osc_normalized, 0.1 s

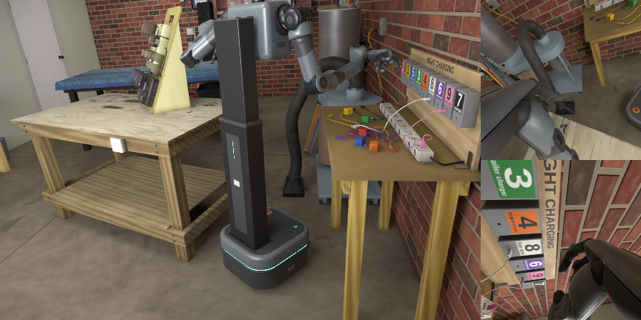R 383 -489 1155, -59 -65 -49, 45 -76 47, 16, tips 17 24 107, 26 69 109, 6 44 75, -13 40 67. L 183 520 1162, -21 -4 -98, -92 34 18, 71, tips 17 13 122, 29 -104 124, 6 -44 75, -13 -40 67. Base. Camera -1136 -1296 1438, 56 73 -39, 77 -64 -8

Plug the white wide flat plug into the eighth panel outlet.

[0.000, 0.000, 0.000, 0.000, 0.000, 0.000, 0.67, 0.000, 0.000, 0.000, 0.000, 0.000, 0.000, 0.000, 0.000, 0.000, 0.000, 0.000, 0.000, 0.000, 0.000, 0.000, 0.000, 0.000, 0.000, -0.47, 0.000, 0.000, 0.000, 0.000, 0.000, 0.000, 0.000, 0.000, 0.000, 0.000, 0.000, 0.000, 0.000, 0.000, -0.007]
